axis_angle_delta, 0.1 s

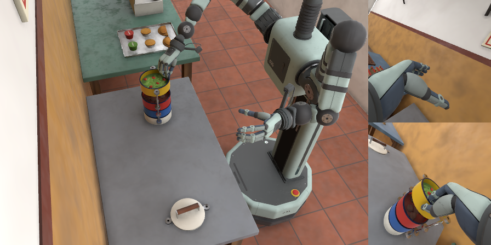R 551 -138 212, 19 19 -96, 83 48 26, 0, tips 13 32 104, 18 43 106, 5 41 103, -11 40 102. L 458 362 440, 90 -44 1, -43 -88 -21, 81, tips 13 10 103, 18 -89 104, 3 -89 105, -11 -90 102. Base. Camera 793 920 1158, -19 -63 -75, -96 28 0

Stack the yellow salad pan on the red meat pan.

right position: 0.0 0.0 -0.1; rotation: 0.07 -0.32 -0.94 0.3; thumb: 0.0 3.1 -1.7; index: -0.1 -2.0 -1.0; middle: 0.0 -0.4 -0.2; ring: 0.1 -0.5 -0.2
left position: 0.0 0.0 0.0
